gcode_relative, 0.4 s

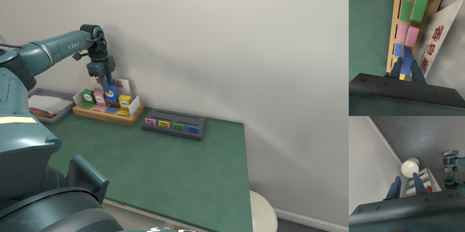R 445 -263 184, 20 -8 -98, -98 3 -20, 32. L 424 637 139, 1 1 -100, 93 36 1, 26. Base. Head 36 40. Camera 98 50 487, 62 45 -64, 59 -81 0

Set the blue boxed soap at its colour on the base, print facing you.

T2 G91 G1 X0.1 Y-0.1 Z-18.4 A0.0 B0.0 C0.0 S21.9
